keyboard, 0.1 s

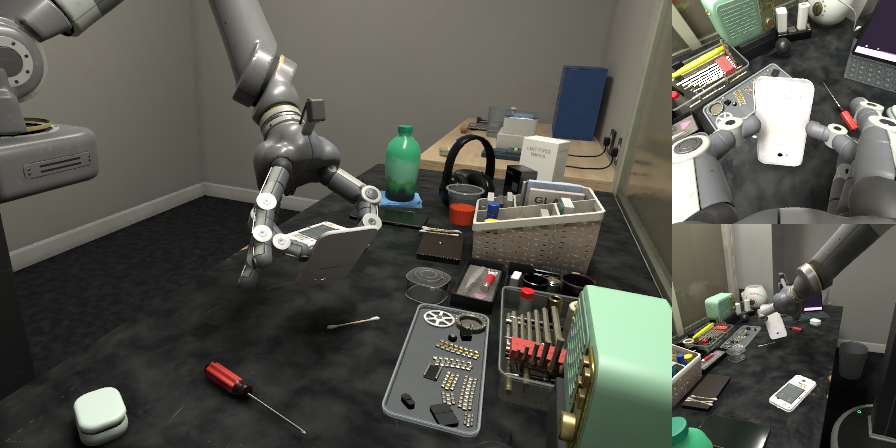R 3 226 532, 37 64 -67, -89 5 -45, 57, tips 0 -42 165, 30 95 176, 0 38 163, -30 103 174. Camera 1089, 1 34 94, 100 -4 0

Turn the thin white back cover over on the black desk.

> a4 r1 w8 k3 q2 l2 x15
